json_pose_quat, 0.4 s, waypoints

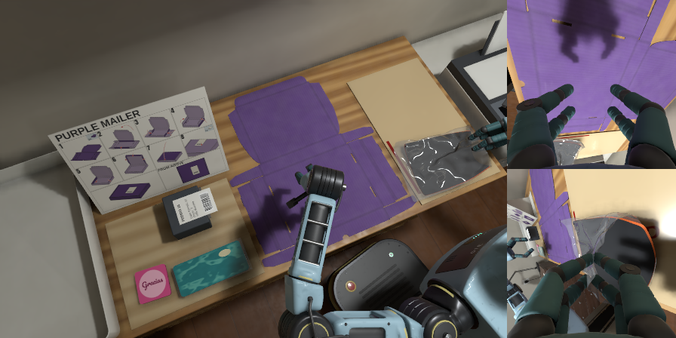R 311 -291 114, 31 67 -68, -29 -61 -74, 0, tips 18 -3 130, 19 9 133, -19 6 132, -19 -7 133. L 471 211 133, 19 -20 -96, 98 -1 20, 49, tips 19 33 131, 19 -32 131, -19 -32 131, -19 33 131. Base. Camera 310 518 1030, 31 -21 -93, -56 -83 0
{"right": {"position": [0.311, -0.291, 0.114], "rotation": [0.393, -0.894, 0.198, -0.086], "gripper": 0.000, "thumb": [0.018, -0.003, 0.130], "index": [0.019, 0.009, 0.133], "middle": [-0.019, 0.006, 0.132], "ring": [-0.019, -0.007, 0.133]}, "left": {"position": [0.471, 0.211, 0.133], "rotation": [0.139, 0.712, 0.689, 0.000], "gripper": 0.049, "thumb": [0.019, 0.033, 0.131], "index": [0.019, -0.032, 0.131], "middle": [-0.019, -0.032, 0.131], "ring": [-0.019, 0.033, 0.131]}, "base": [0.000, 0.000, 0.000]}

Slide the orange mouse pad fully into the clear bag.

{"right": {"position": [0.367, -0.211, 0.242], "rotation": [0.281, -0.948, 0.146, -0.044], "thumb": [0.019, 0.017, 0.119], "index": [0.019, -0.027, 0.109], "middle": [-0.019, -0.027, 0.108], "ring": [-0.019, 0.029, 0.108]}, "left": {"gripper": 0.050, "index": [0.019, -0.033, 0.131]}}
